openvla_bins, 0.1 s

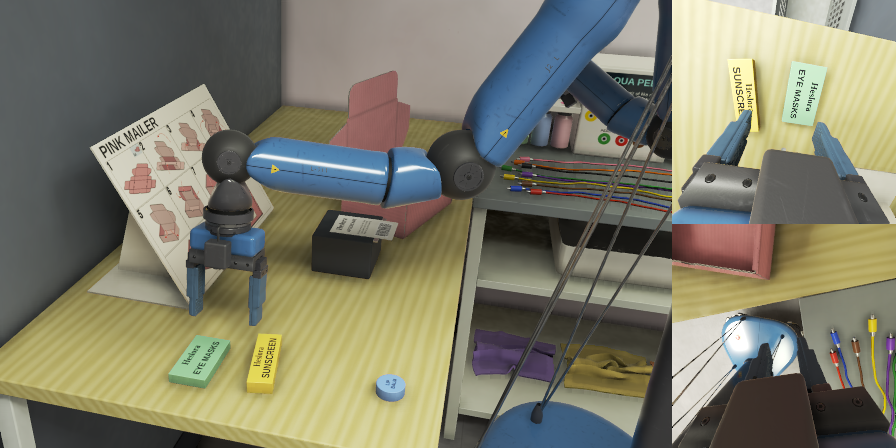R 382 -173 1503, -25 90 36, 23 -30 92, 34. L -159 124 984, -7 96 27, -97 -13 20, 80. Base. Camera 617, 3 -90 -43

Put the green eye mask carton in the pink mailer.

128 128 128 128 128 128 92 121 130 124 128 128 128 218 128 128 128
